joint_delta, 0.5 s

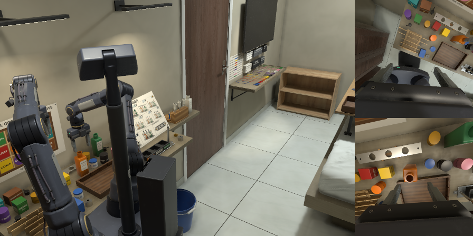R joints 42 25 29 88 -34 68 18, 454 -418 182, -1 0 -100, -38 -93 0, 72. L joints -54 32 -5 62 -11 101 48, 373 -64 430, 0 0 -100, 0 -100 0, 110. Torso joints 582. Base. Camera -490 768 982, 29 -86 -41, -95 -31 -2

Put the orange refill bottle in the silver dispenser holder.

R475536490469484498523500 L500500500500500501500500
